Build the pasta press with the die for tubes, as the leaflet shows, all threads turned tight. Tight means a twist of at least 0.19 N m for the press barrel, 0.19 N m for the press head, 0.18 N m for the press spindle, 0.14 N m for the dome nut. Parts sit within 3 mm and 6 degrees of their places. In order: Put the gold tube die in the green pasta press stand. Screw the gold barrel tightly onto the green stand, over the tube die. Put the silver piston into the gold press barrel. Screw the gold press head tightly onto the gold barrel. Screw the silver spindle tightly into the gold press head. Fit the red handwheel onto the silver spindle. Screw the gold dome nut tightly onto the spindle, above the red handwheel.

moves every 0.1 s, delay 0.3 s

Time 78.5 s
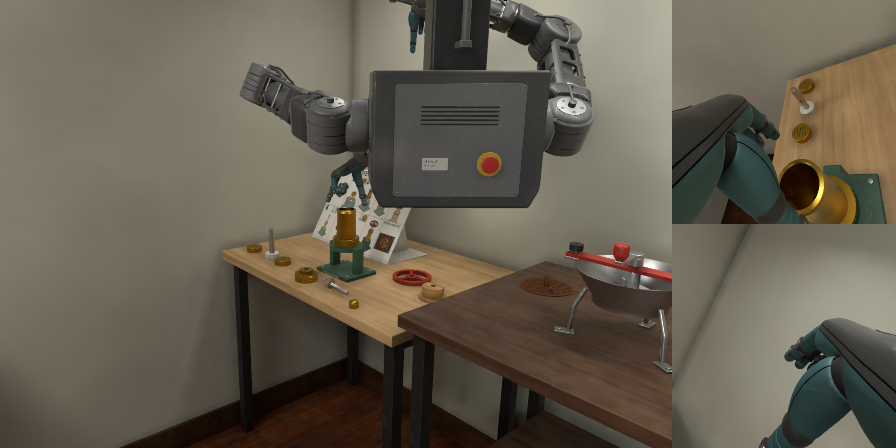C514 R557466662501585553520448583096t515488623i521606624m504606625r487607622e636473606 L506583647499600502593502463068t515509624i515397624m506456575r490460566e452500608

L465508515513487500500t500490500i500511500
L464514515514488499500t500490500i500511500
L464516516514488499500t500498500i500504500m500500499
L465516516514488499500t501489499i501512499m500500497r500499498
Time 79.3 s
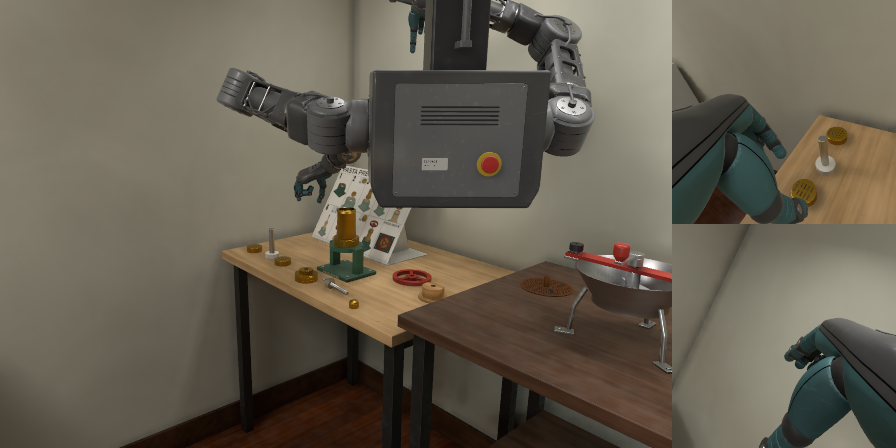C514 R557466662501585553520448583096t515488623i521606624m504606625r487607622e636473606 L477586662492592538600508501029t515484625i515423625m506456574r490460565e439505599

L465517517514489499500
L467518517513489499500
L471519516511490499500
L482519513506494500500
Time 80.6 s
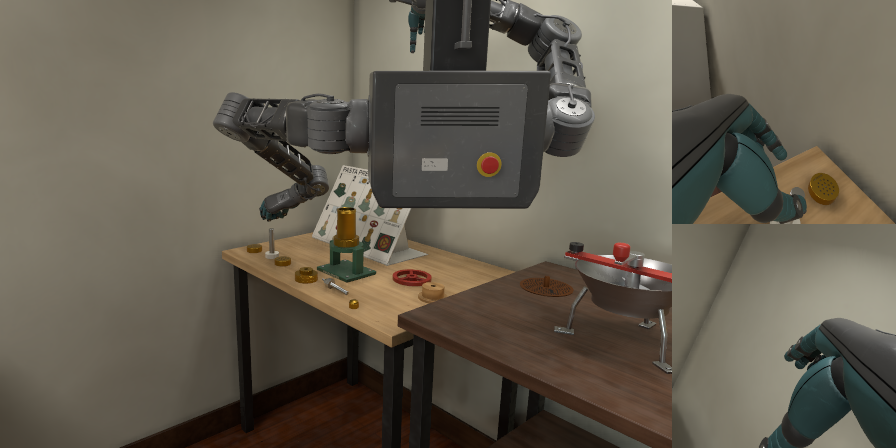C514 R557466662501585553520448583096t515488623i521606624m504606625r487607622e636473606 L448603678478574563594500534026t515482625i515425625m506456574r490460566e437519599

L500500499
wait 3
L499511505t500496499i500504499
L497522508t501482496i502518496m500500498r500500498
L497525509499500500500t500494499i500506499m500500499r500500499
L496521508t501480495i502519495m500500498r500500498
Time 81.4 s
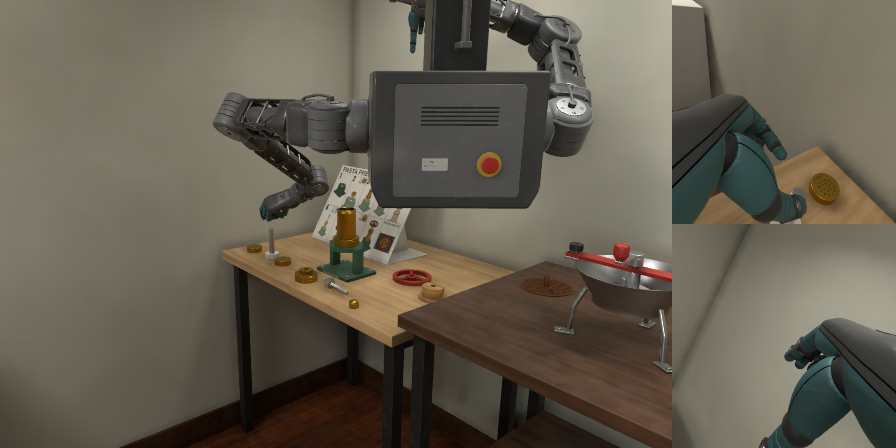C514 R557466662501585553520448583096t515488623i521606624m504606625r487607622e636473606 L448604678478574563594500534026t515482625i515425625m506456574r490460566e437519598

L496517508t500507502i499493502m500500501r500500501
L498514507t499507502
L499509504t499512503
Li499495501
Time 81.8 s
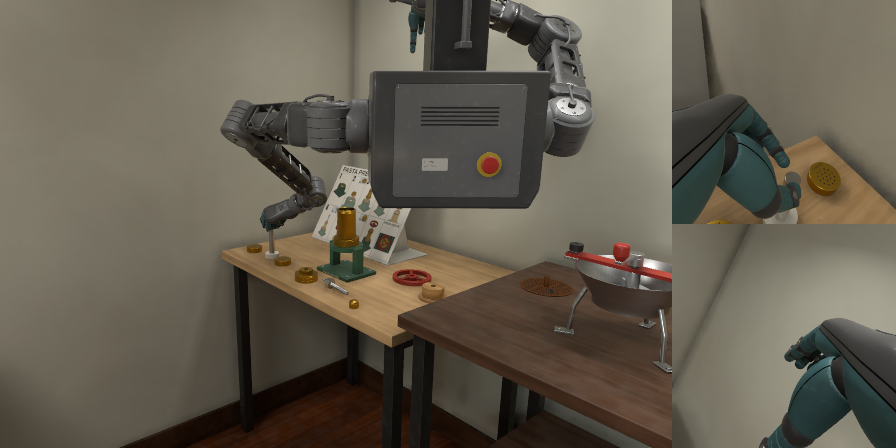C514 R557466662501585553520448583096t515488623i521606624m504606625r487607622e636473606 L446614682477575563594500534003t516466622i516440622m506456573r490460565e440524602

hold
Lt500493500i500504500
Lt500493500i500505500
Li500505500
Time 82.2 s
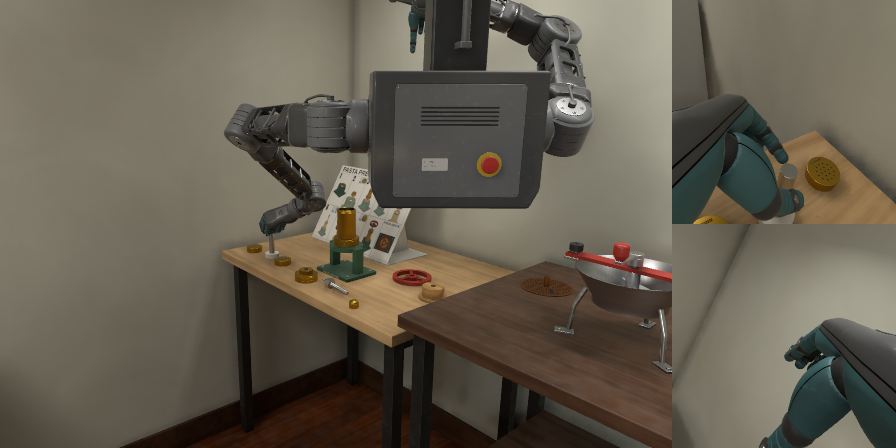C514 R557466662501585553520448583096t515488623i521606624m504606625r487607622e636473606 L446617683478575563594500534019t515477624i515429625m506456574r490460566e442526604

Lt500495500i500505500
Lt500496500i500505500
Lt500496500i500505500
Li500505500
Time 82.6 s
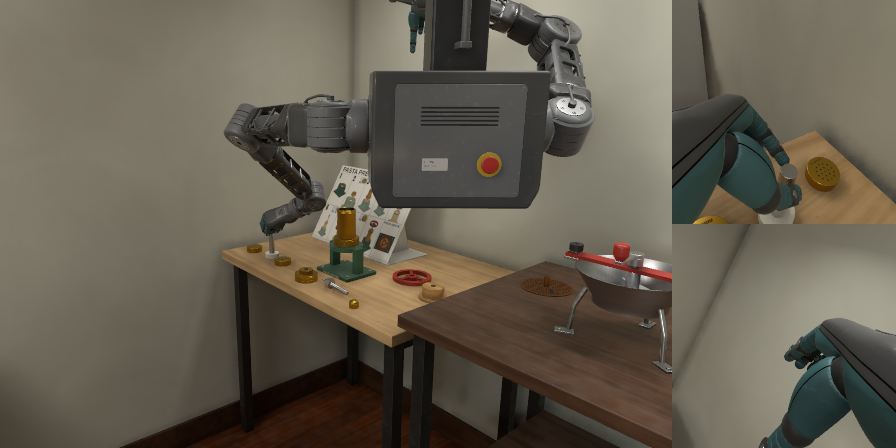C514 R557466662501585553520448583096t515488623i521606624m504606625r487607622e636473606 L446617683478575563594500534010t515470624i515434625m506456574r490460566e442526604

Lt500498499i500502499
Lt502483494i503516494m500500499r500500498
Lt504468486i506530486m500500497r500500497
L500498500t506459478i508538478
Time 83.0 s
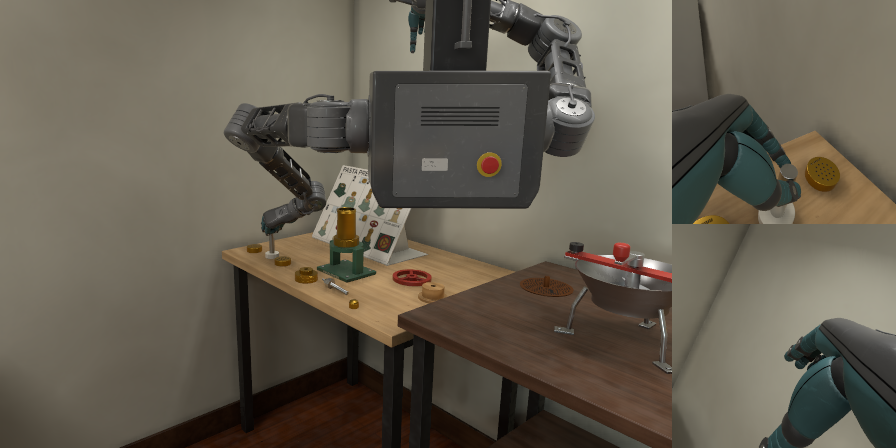C514 R557466662501585553520448583096t515488623i521606624m504606625r487607622e636473606 L446617683478575563594500534006t515468625i515438626m506456574r490460566e442526604

L500492500m500500497r500500497
L500485500m500500497r500500497e497490498
L500482501t505463481i507535480m500500497
L499483501t504470486i506530485m500500497r500500497
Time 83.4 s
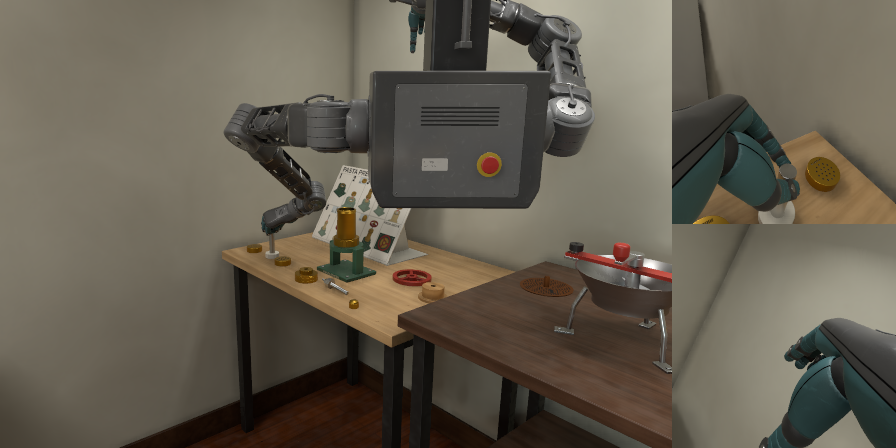C514 R557466662501585553520448583096t515488623i521606624m504606625r487607622e636473606 L446616683478575563594500534003t515466624i516440625m506456571r490460563e442526604

L500490500t505466483i507533482m500500497
L500496499t506463480i507536479m500500497r500499497
Lt506461479i508538478m500500497
Lm500500497r500499498
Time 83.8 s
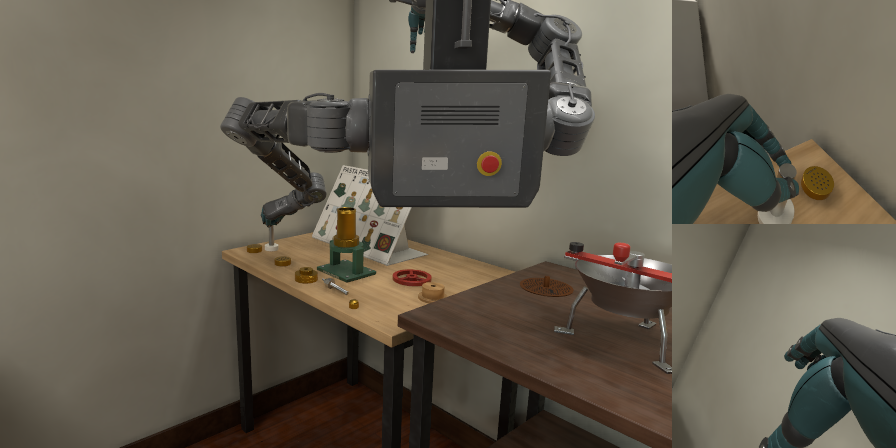C514 R557466662501585553520448583096t515488623i521606624m504606625r487607622e636472606 L446609683478574563594500534003t514465624i516440625m506456568r490460560e441522602

L501497500r500499498
L505487497t507461479m500499498
L512476493500501500500
L522470487500502500500r500499500
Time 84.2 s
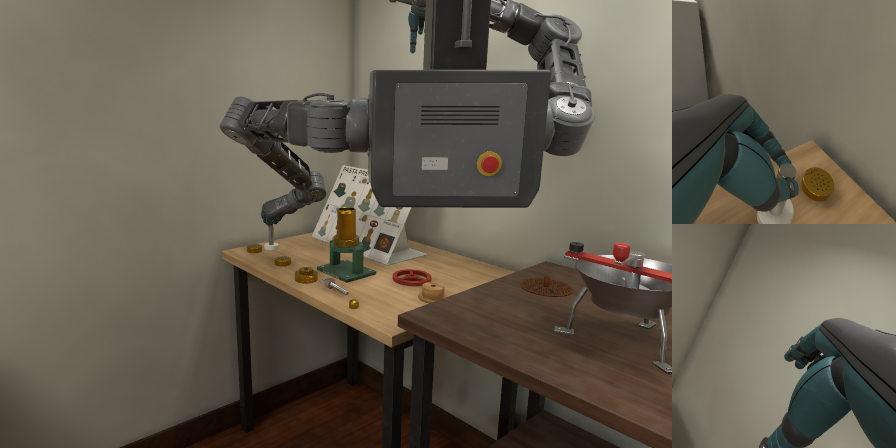C514 R557466662501585553520448583096t515488623i521606624m504606625r487607622e636472606 L446609683478575563594500534002t514465624i516439625m506456564r490459557e440522602

L531468482500503500500
L536467479500503500500
L536467478500503500500
L536467478500503500500e502484500
